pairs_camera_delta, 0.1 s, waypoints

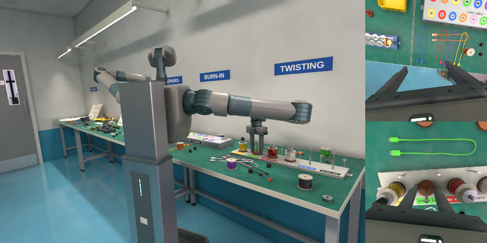R 468 191 1324, 7 98 16, 51 11 -86, 54. L -275 -82 1720, 6 99 16, 84 3 -53, 128. Base. Camera 456, -6 -99 -16

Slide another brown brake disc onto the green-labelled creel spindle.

R: position x=+0 y=+0 z=+0 rotation rx=-0.2 ry=+0.0 rz=+0.1 grip=+16 | L: position x=+0 y=+0 z=+1 | base forward=+0 left=+0 turn_left=+0.0
